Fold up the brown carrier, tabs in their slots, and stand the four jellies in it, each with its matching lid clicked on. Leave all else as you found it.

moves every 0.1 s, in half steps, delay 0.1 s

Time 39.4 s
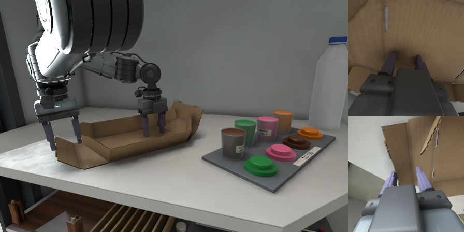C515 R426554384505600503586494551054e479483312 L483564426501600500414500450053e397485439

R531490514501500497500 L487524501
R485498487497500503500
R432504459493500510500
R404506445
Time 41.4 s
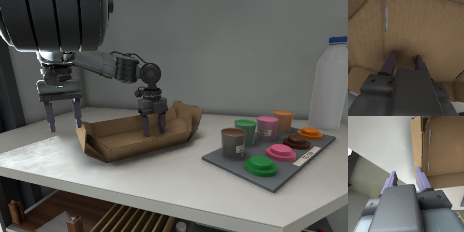C515 R428542385500600500586501551052e471483305 L483564426500600500414500450053e397485439

R544502528
R535514523
R529522520
R522528514
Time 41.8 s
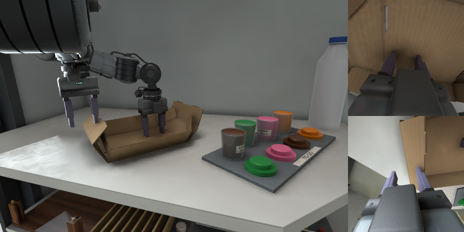C515 R438542391500600500586500551053e467483305 L483564426500600500414500450053e397484439

R518530509 L489520501
R508524503 L494506501
L497484499
R494514496 L500458500
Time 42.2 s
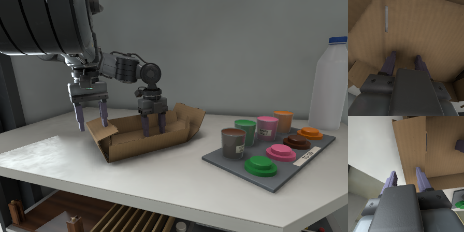C515 R442545393501600501586499551053e468484306 L483564426500600500414500450053e397485439

L504436500
L504422500
R497512497 L506410499
L512408501e519502537
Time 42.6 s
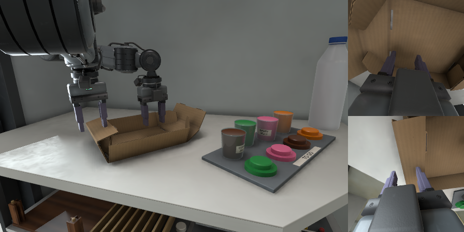C515 R442545393502600501586498551053e468484306 L483551425500600500414500450053e396484444

L521414508
L548442522
L572476537
L586494542
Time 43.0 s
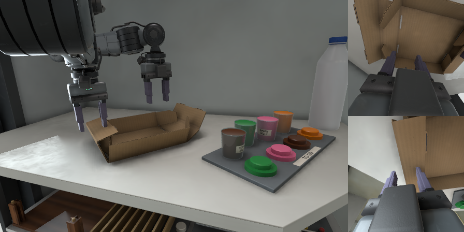C515 R442545393501600501586498551053e468484306 L489533428500600500414500450053e402485449

L586502544
L586504544
L585504545
L585510545
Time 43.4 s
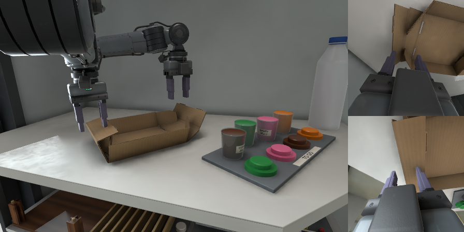C515 R442545393501600501586498551053e468484306 L508533438500600500413499450053e419486444

L579520543500498500500
L560542534
L540560524
L519560513
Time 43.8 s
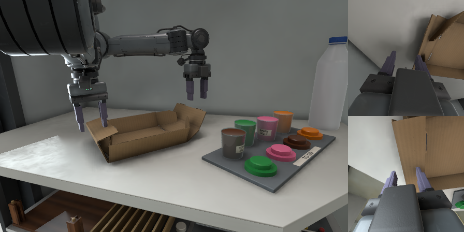C515 R442546393501600501586498551053e468484306 L525538447499600499414499449053e436484442

L510548507
L503526503
hold
L498502501
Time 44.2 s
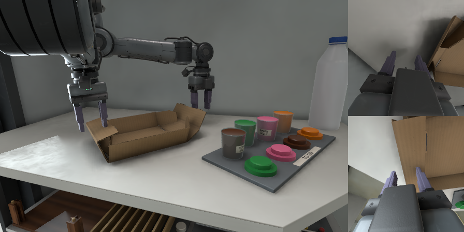C515 R442546393501600501586498551053e468484306 L529548449499600499414499449053e440483441

hold
hold
hold
L464486479
R497512497 L430472458
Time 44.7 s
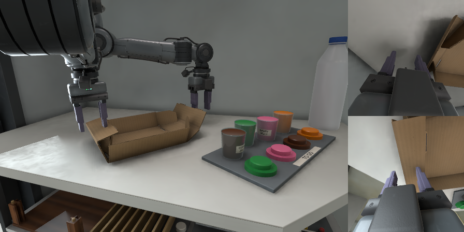C515 R442546393501600501586498551053e468484306 L529548449500600500414499449053e440483441

R495520494 L413472450500500500500
R497530493 L419476454
R497534493 L434488462
R496534491 L449500471499500503500
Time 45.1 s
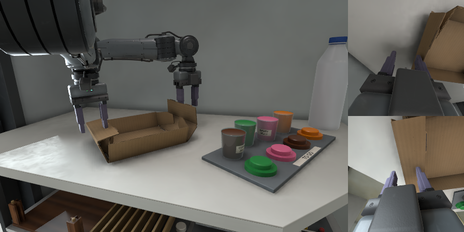C515 R442547393502600502586498551053e469484306 L513542439500600500414500449053e422486441

L463510477495500509500
L467516480491500518500
L463520477487500524500
L458526475484500527494e512498473
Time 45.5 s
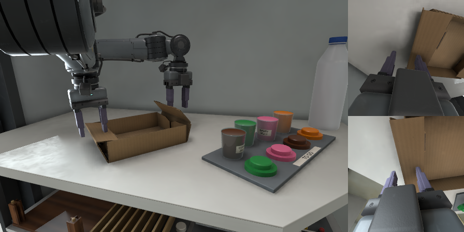C515 R442549393501600501586498551053e468484306 L504542434494600496414493449053e417486440

L457532474484500527500
L462534476485498525491
L468536479490500516500
L479540488
